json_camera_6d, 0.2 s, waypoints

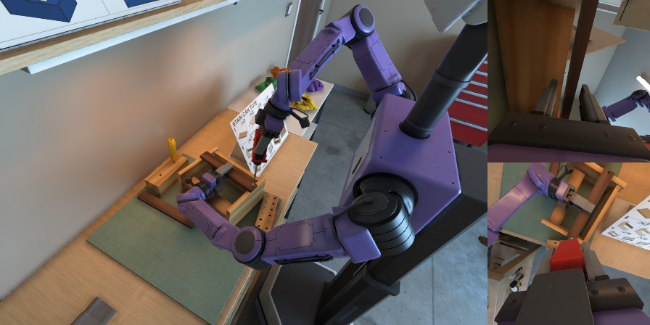R 48 -57 800, -34 67 66, 0 -70 71, 46. L -60 31 1004, 63 -50 59, 9 -71 -70, 40. Base. Camera 874, 9 -71 -70
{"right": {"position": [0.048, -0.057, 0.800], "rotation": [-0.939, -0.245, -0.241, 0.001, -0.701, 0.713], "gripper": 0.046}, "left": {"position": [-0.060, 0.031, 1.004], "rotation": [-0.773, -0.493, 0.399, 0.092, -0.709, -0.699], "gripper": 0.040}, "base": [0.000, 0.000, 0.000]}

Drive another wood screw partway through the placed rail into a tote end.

{"right": {"position": [0.048, -0.058, 0.799], "rotation": [-0.938, -0.252, -0.237, 0.008, -0.700, 0.714], "gripper": 0.036}, "left": {"position": [-0.060, 0.031, 1.004], "rotation": [-0.769, -0.505, 0.392, 0.100, -0.701, -0.706], "gripper": 0.000}, "base": [0.000, 0.000, 0.000]}
